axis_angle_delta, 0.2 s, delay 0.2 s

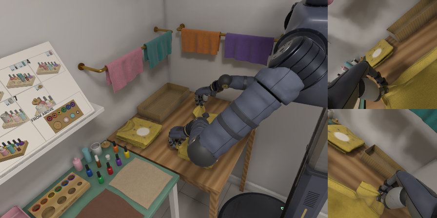R 482 -208 102, 16 -1 -99, 98 -7 16, 0, tips 15 39 125, 22 52 126, 4 49 126, -13 47 122, -27 49 109. L 490 78 53, 16 -2 -99, -98 10 -16, 0, tips 15 -36 125, 21 -50 126, 8 -50 126, -13 -47 121, -27 -49 110. Base. Camera 95 819 858, 43 -70 -58, -88 -47 -8

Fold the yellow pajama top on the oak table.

right position: -3.7 0.4 0.3; rotation: -0.04 -0.78 -0.62 3.0; thumb: 0.6 4.4 -2.6; index: -0.4 -2.4 -1.3; middle: 0.2 -1.4 -0.9; ring: 0.0 0.0 0.0; little: 0.0 0.0 0.0
left position: -1.6 0.2 0.2; rotation: -0.14 -0.99 0.01 2.3; thumb: 0.6 -4.3 -2.5; index: -0.2 2.4 -1.2; middle: -0.4 1.2 -0.7; ring: 0.0 0.0 0.0; little: -0.1 -0.1 0.0
base: 0.0 0.0 0.0
